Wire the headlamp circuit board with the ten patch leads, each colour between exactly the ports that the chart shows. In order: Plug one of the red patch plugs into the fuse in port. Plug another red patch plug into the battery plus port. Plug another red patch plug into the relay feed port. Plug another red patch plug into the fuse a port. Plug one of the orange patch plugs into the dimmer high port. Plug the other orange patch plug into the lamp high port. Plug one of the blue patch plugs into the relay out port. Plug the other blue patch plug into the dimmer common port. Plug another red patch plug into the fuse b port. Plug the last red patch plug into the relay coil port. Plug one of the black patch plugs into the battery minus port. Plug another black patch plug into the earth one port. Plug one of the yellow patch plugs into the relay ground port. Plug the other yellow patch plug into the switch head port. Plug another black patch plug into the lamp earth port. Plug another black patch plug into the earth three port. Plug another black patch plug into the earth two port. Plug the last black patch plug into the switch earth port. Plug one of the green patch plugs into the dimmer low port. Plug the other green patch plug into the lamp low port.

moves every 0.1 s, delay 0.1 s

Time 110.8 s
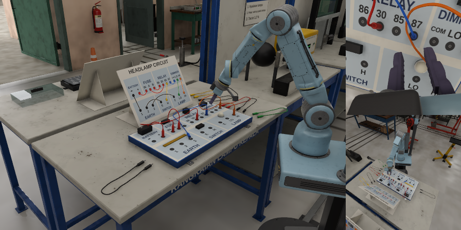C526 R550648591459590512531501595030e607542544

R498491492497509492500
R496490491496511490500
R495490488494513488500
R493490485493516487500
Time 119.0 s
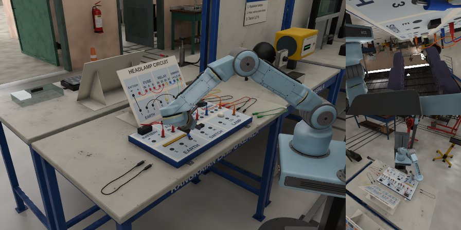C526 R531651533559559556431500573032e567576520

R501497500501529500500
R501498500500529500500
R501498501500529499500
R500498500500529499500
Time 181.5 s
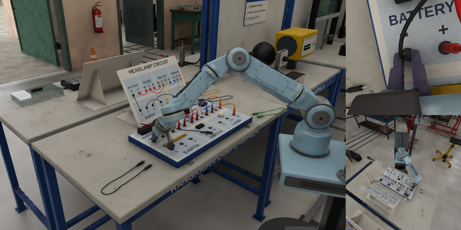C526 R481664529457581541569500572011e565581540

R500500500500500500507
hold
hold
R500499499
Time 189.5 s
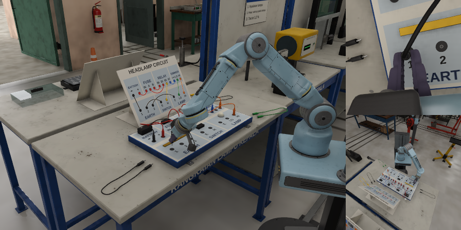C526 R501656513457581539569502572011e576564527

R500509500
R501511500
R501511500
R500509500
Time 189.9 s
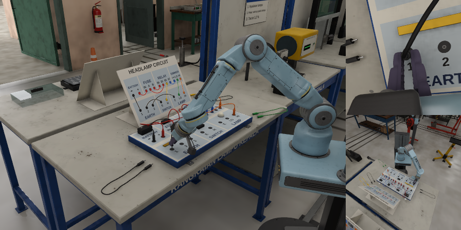C526 R501660513457581539569502572011e575566527

R500505500
hold
hold
R500506500
R500510500
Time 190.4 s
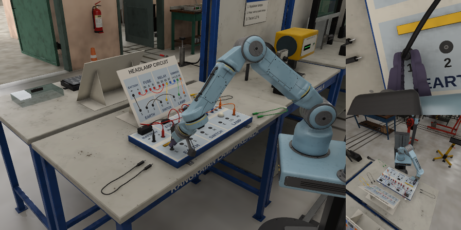C526 R501661513456581539569502573011e574567526

R500511501
R500512501500500499500
R500512501
R500510501
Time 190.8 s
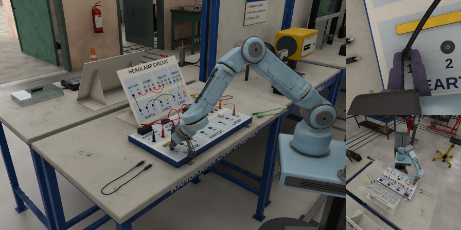C526 R501663513456580540569502573011e573568526

R500504501
R500501501
hold
hold
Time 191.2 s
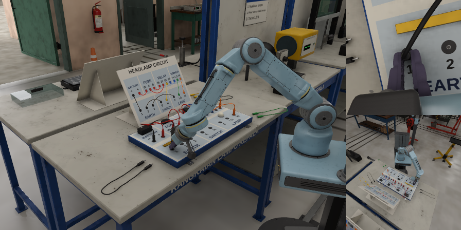C526 R501664513456581539569502573011e573568526

hold
R500501501500500500510
R500501501500500500507
hold
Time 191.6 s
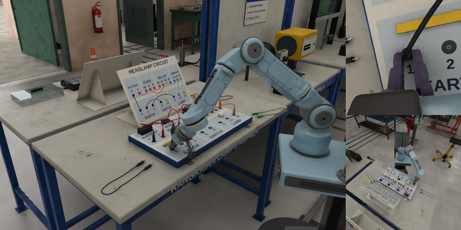C526 R501664513456581539569502573017e573568526

hold
hold
R501498499
R502494497
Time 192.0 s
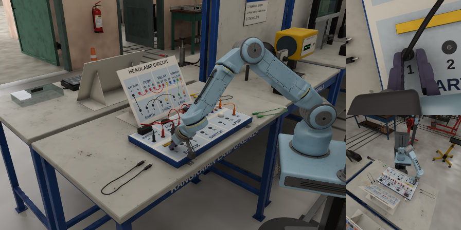C526 R501664513456581539569502573018e573568526

R509487495499500499500
R517481495498500497500
R523479505492500491500
R526479514485500484500
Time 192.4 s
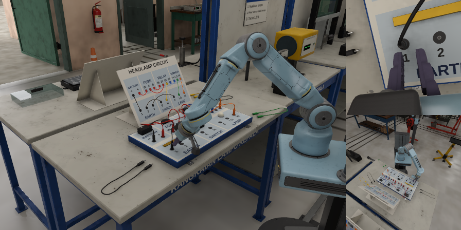C526 R506658511460584537569501573018e576564526

R525483524483500482500
R523486528482500482500e515496554
R522488532482500483500e514502556
R521490537482500482509
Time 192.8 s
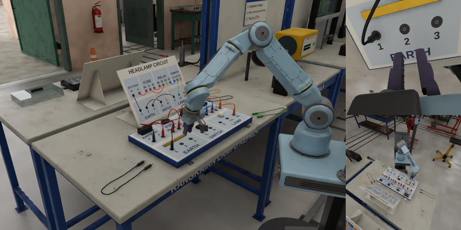C526 R517651522484598514570501572018e584558546

R522491540482499481500
R521492543481499481500
R521492546481500481500
R521493548481500480500e506524544
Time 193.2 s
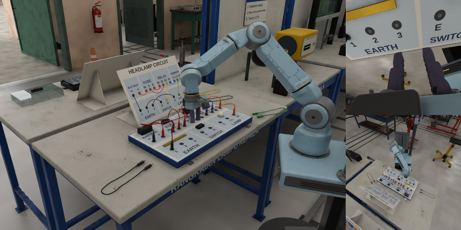C526 R527647539512599488570501572027e590562567

R520494550480499480500e503528541
R519495551481500481500e501529535
R519496552483503483500e502528531
R519497557483507484500e504530532
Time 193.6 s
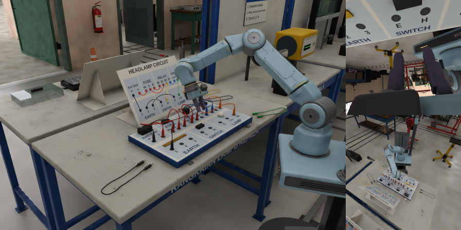C526 R535644560538584462570500571027e592572584

R517498559484513486500e508529532
R515499559487517489500e512528531
R514500559489521492500
R513502560490524494500
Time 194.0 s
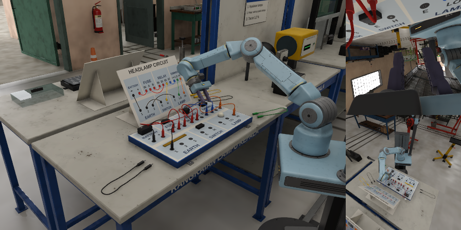C526 R542643586541566436584500554027e596584597

R509503554494526497500
R506504549497529498500
R506504548499531499500
R505504547500530500500e529506518
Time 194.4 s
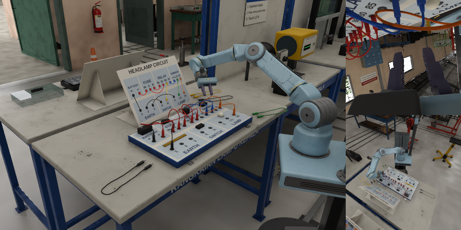C526 R546644609513558420599500516027e605592608

R504505548500531500500e528507517
R503506548500531500500e525506514
R502507548500530500500e523506512
R503508549500530500500e522506511
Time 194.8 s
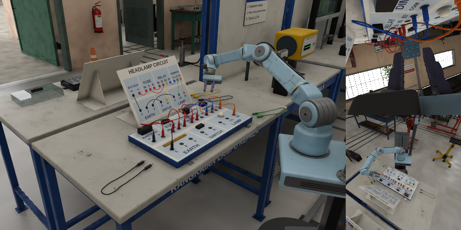C526 R547646629476559423595500470027e617595615

R503509550500531500500e520505509
R502510549500531499500e519506508
R501511548500530499500
R500514549500531500500
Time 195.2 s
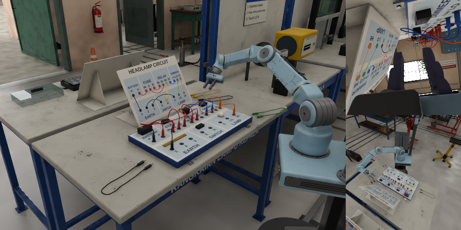C526 R548650651444559441572499431027e625598620

R499516548500530500500
R498518547500530500500
R496521542501527500500
R495522533501520500500
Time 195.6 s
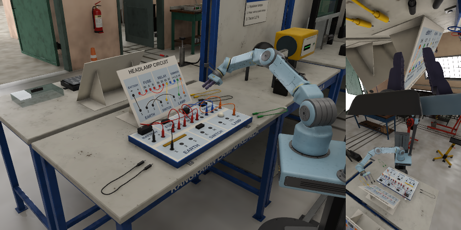C526 R548657672424558471535499406027e630601622

R494521523500511500500
R494518514
R495510505501501500500
hold
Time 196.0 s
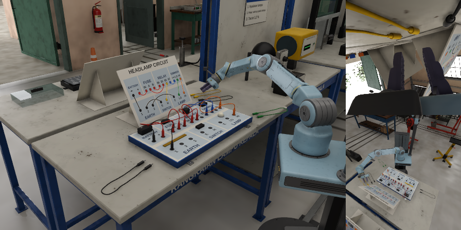C526 R546665681421558482522499402027e627610624

hold
R500500500
R499501499
R493503496
R486505493
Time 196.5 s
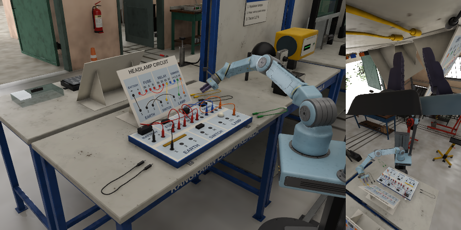C526 R545665680421559483521500402027e627610624

R483508492
R485510492500499499500
R489511494
R492512495500500500500
